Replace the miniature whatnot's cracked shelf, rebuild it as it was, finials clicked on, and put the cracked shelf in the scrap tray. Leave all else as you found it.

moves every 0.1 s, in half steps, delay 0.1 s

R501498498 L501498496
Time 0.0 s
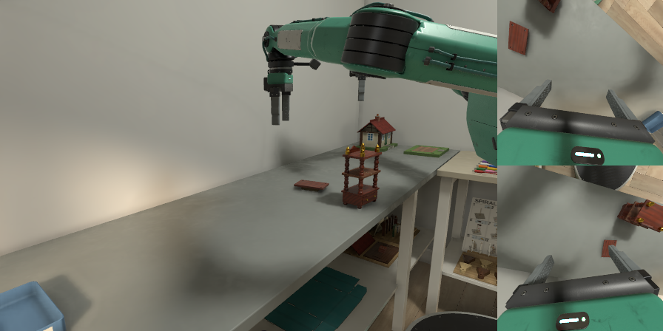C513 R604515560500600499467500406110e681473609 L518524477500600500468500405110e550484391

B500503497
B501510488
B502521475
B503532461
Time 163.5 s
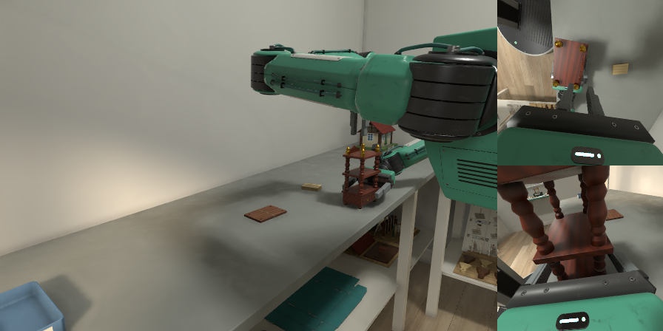C513 R584584496427526437434501576105e706527529 L583538509500600500434500575026e511490453

R544492538 L396508459e422508434
R548490542 L396518459e425516431
R550490542 L401534461e432526432
R550488542 L405546462
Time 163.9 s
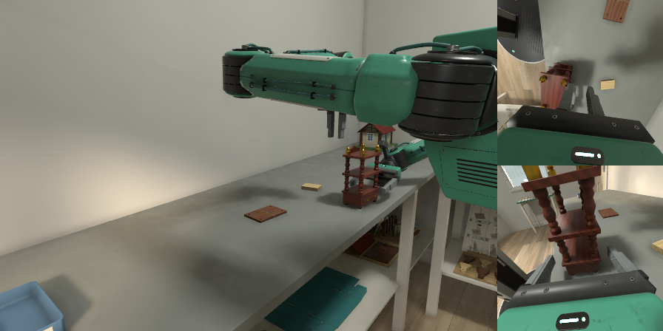C513 R594582506427526437435500576105e715523526 L559541500500600500434500575026e491493436

R552482543 L411558464
R551472541 L415566466
R545464538 L416570466
R537464531 L418568467
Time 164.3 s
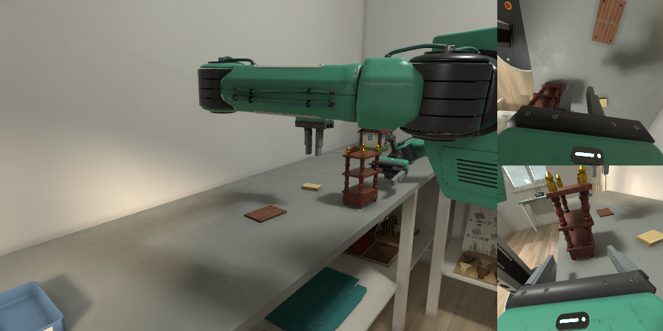C513 R604578514427526437435500576105e721520523 L543553494500600500434500575026e483499425

R522474517 L416570466e464534435
R507490503 L416570466e469526435
L416570468
L418570469
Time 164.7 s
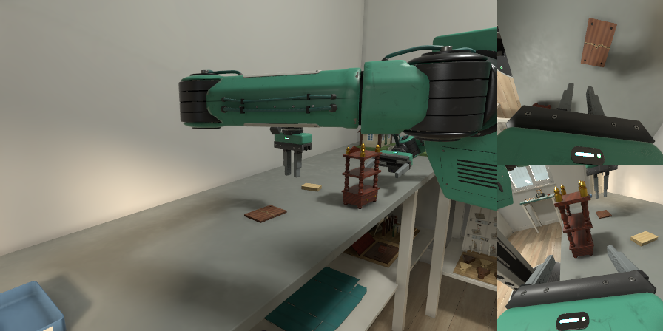C513 R608574517427526437435500576105e725518521 L526568487500600500434500575026e475506411

L420570468
L424570469
L445568477
L465562485
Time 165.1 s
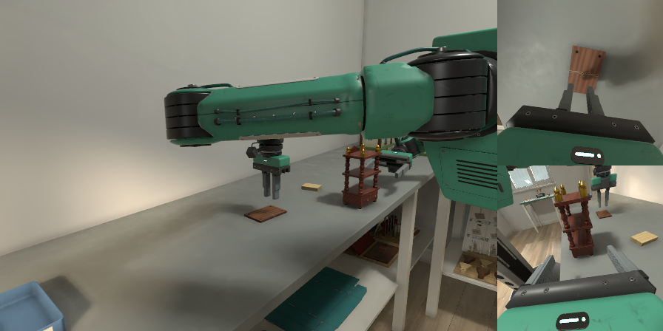C513 R608574517427526437435500576105e725518521 L509582481500600500434500575026e471513399

L486538492
L497516497
hold
hold
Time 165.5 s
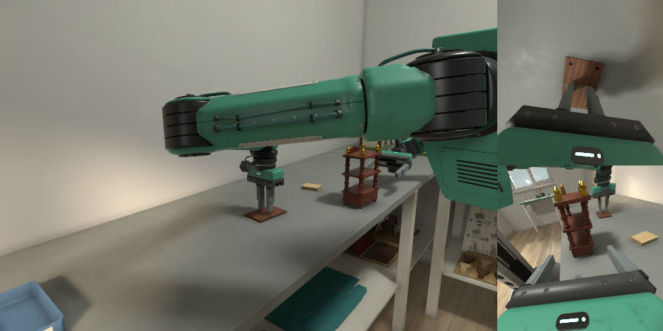C513 R608574517427526437435500576105e725518521 L506590480500600500434500575026e471516396

hold
L501498498500500500540
L501498498500500500540
L501498498500500500540
L500498500500500500526
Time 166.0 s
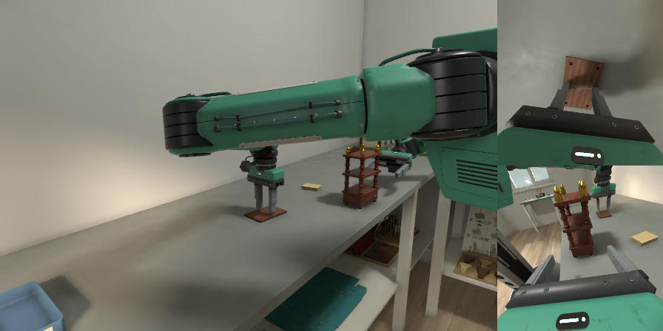C513 R608574517427526437435500576105e725518521 L506590480500600500434500575065e471517396

hold
hold
L501506498
L501518498e502504505
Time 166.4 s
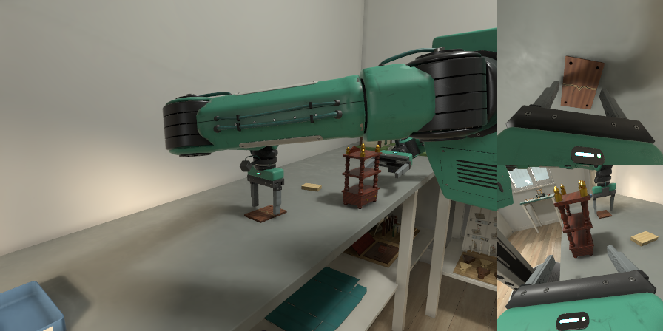C513 R608574517427526437435500576105e725518521 L506590480500600500434500575081e471517397

L501522498e502506505
L501514498e502506505
Le501506503
hold
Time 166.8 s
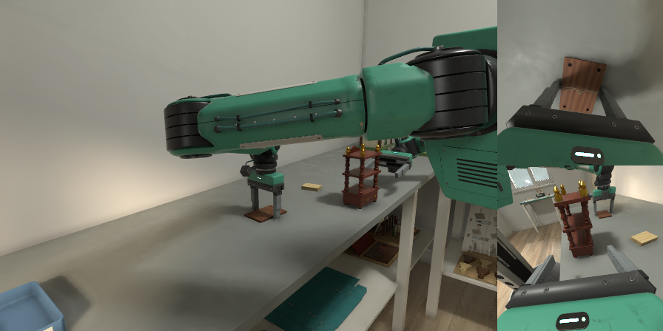C513 R608574517427526437435500576105e725518521 L507593480500600500434500575081e471518397

hold
L501500498500500500460
L501500498500500500460
L501498498500500500460
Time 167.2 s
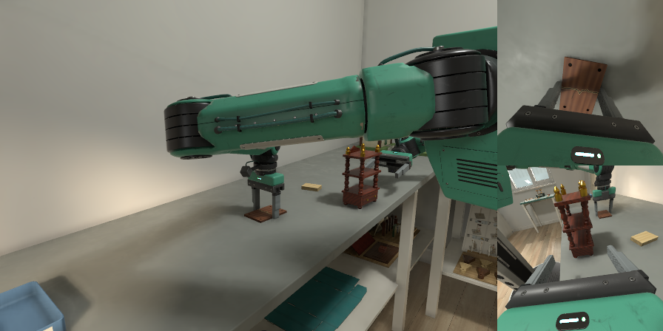C513 R608574517427526437435500576105e725518521 L507593480500600500434500575071e471518397

L501498498500500500490
L501488498500500500490
L499470497500500500490
L488454487500492500500
L470448465500478500500
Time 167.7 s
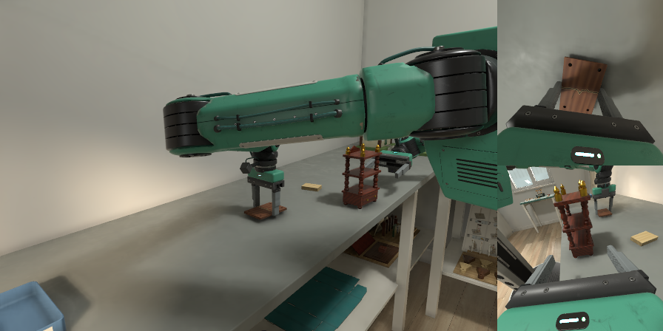C513 R608574517427526437435500576105e725518521 L506588480500600500433500574071e470516395

L449458442500468500500e484478430
L430474425500466500500e484480411
L420490417500466500500e489486404
L419496414500468500500e494488402
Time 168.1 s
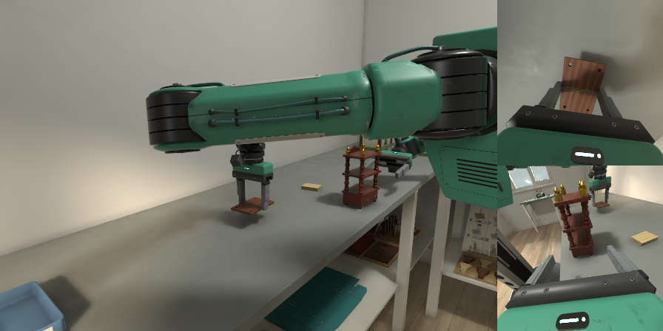C513 R608574517427526437435500576105e725518521 L495583468500600500419500559071e468512383

L419496414500468500500
L421494415500466500500
L419494414500466500500
L419494414499466502500
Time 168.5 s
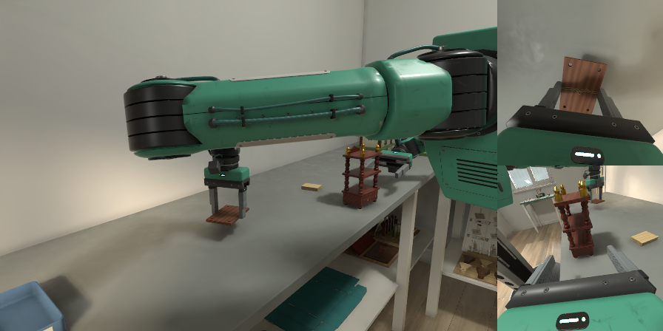C513 R608574517427526437435500576105e725518521 L476582448500600500406500535071e468510357

L419494414497466501500
L421494415498466499500
L421494415500468500500
L419494414500468500500
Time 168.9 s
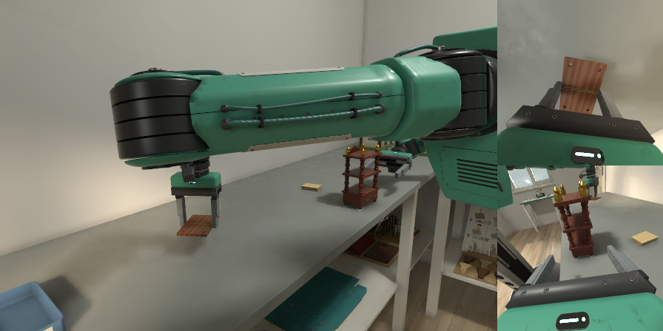C513 R607574517427526437435500576105e725518521 L461581432501600500401501514071e471509344

L421494415499466502500
L421494415499466502500
L421494415499466502500
L421494415500466500500
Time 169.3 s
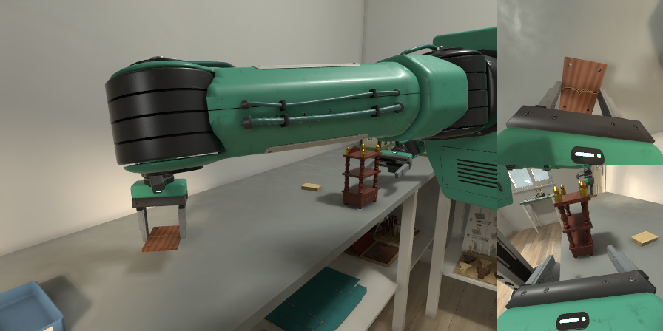C513 R607574517427526437435500576105e725518521 L442580413500600500401500487071e477507328

L421494415500466500500
L421494415499468502500
L419494414499468502500
L421494415499466502500
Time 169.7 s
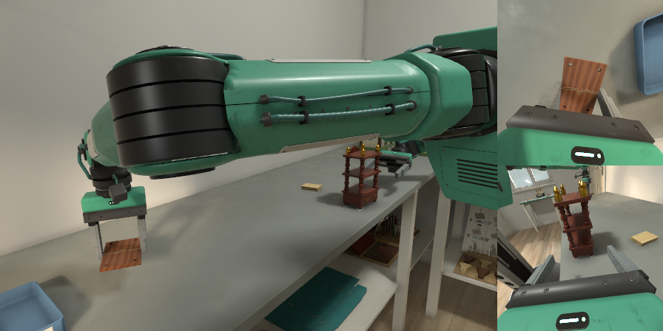C513 R607574517427526437435500576105e725518522 L427580397500600500406500467071e480506323

L423494415500466500500
L421492415499466502500
L421492415499466502500
L421492415499466502500
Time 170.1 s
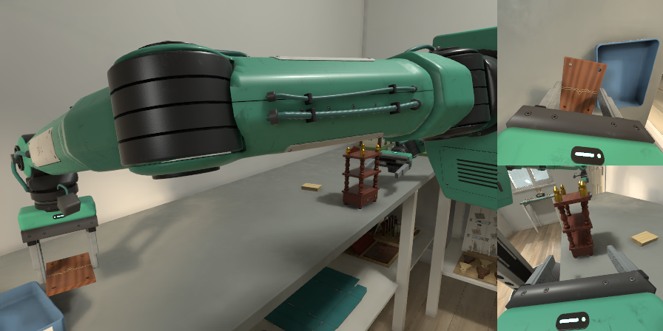C513 R607574517427526437435500576105e725518522 L408578377500600500418500442071e481505321

L430500425499470502500
L445512441497472501500
L467516464497480501500
L487510484500490500500
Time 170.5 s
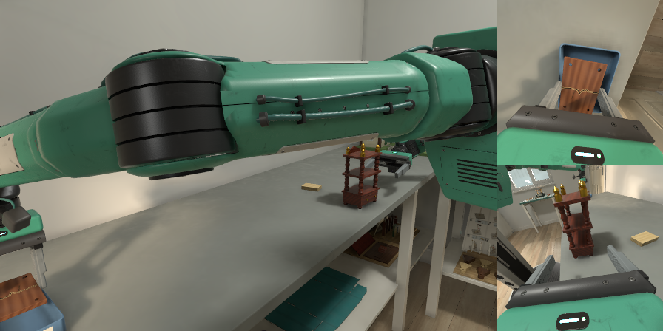C513 R607574517427526437435500576105e725518522 L397580365501600499431500428071e479506324

L500504496
hold
hold
L502496501
hold
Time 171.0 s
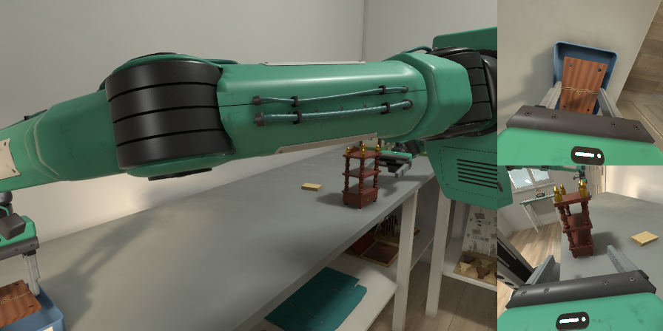C513 R607574517427526437435500576105e725518522 L396582364501600500432500427071e478507326

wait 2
L504496501
L506496502
hold
L503496499
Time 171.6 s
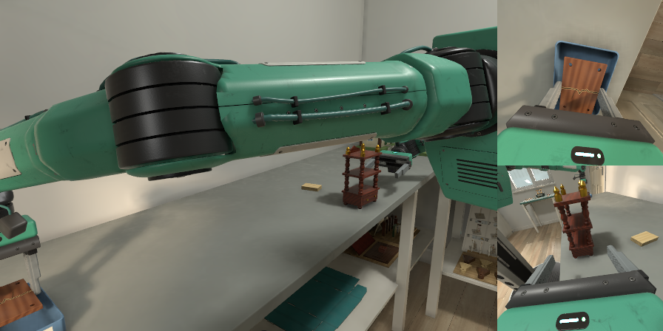C513 R607574517427526437435500576105e725518522 L396581364501600500432500427071e478507326

hold
L503500499
L501518498499500502500
L499538497
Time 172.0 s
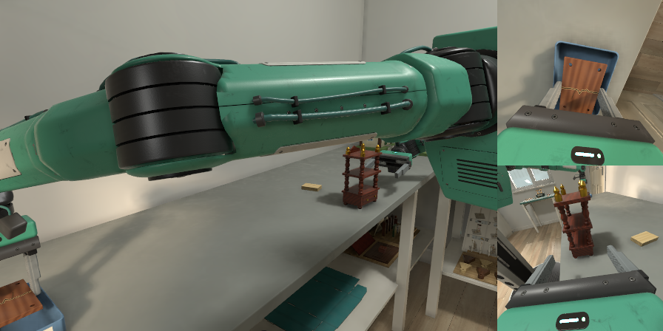C513 R607574517427526437435500576105e725518522 L396582364500600500432500427071e478507325

L499548497
L500546500
L502530501
L503512499
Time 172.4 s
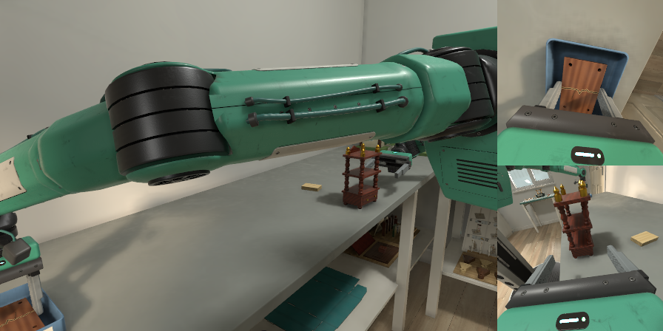C513 R607574517427526437435500576105e725518522 L396592364500600499432500427071e477509328

L501502498
hold
hold
L501502498499500502510
L501502498499500502506
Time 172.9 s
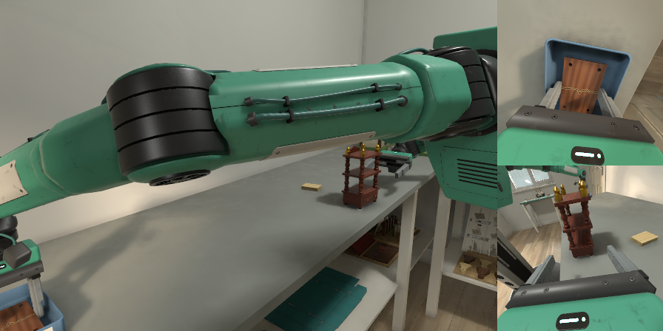C513 R608574517427526437435500576105e725518522 L396592364500600500432500426071e477509329

hold
hold
L501488498
L501464498
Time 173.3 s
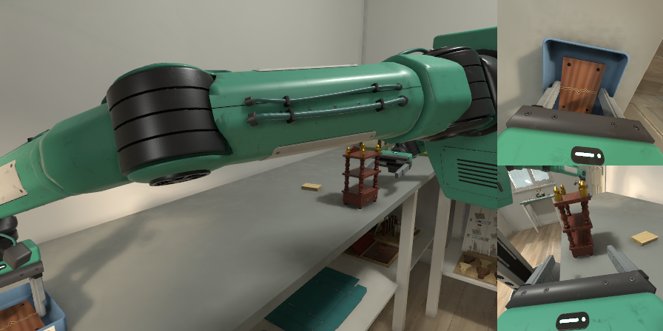C513 R607574517427526437435500576105e725518522 L396592364500600500432500426077e477509329

L503438499
L503418499
L503412499
L500410500
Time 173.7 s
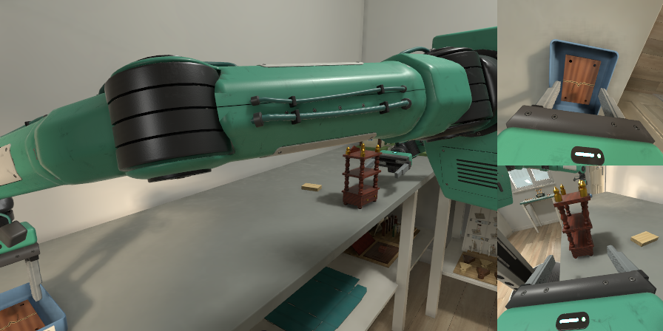C513 R607574517427526437435500576105e725518522 L396579364500600500432500426077e479506325

L502420501
L502430501
L503450499
hold
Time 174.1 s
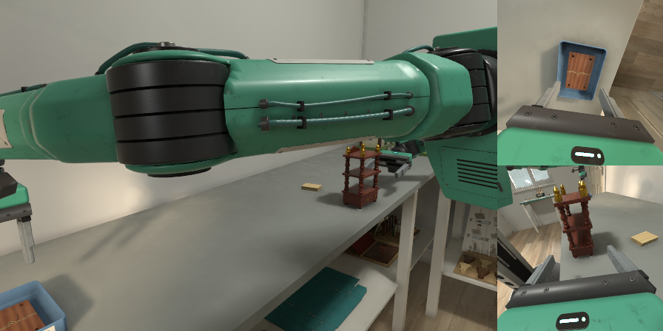C513 R607574517427526437435500576105e725518522 L396566364500600500432499427077e479505324

hold
hold
hold
hold
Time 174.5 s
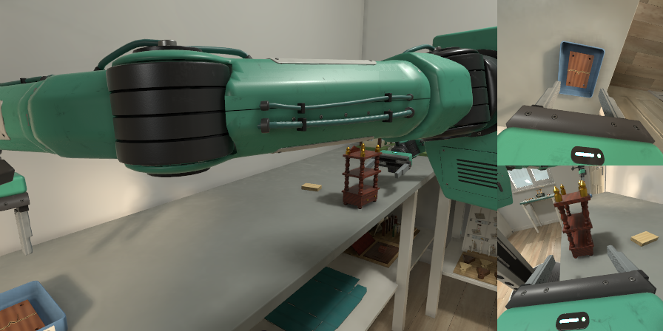C513 R607574517427526437435500576105e725518522 L396563364500600500432500427077e479505323

L503496499
hold
hold
hold
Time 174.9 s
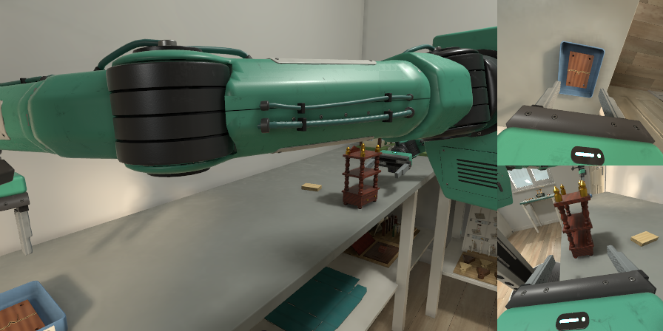C513 R607574517427526437435500576105e725518522 L396563364500600500432500427077e479505323

hold
hold
hold
hold
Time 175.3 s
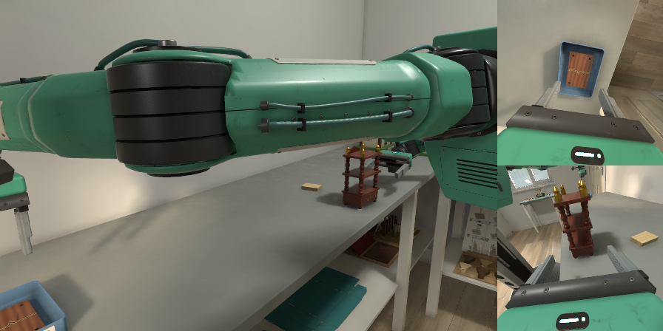C513 R607574517427526437435500576105e725518522 L396563364500600500432500427077e479505323

done
